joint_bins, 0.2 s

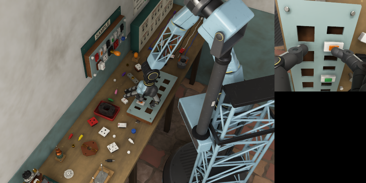R joints -31 25 31 137 -37 22 45, 293 378 865, 4 4 -100, 66 75 6, 52, tips 0 -40 176, 30 124 157, 0 35 173, -30 122 159. Torso joints 463. Camera -799 734 2347, 61 -17 -77, -26 -97 1

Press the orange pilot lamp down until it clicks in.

136 122 137 128 137 134 120 101 128 128 128 128 128 128 128 130 129 128 128 128 128
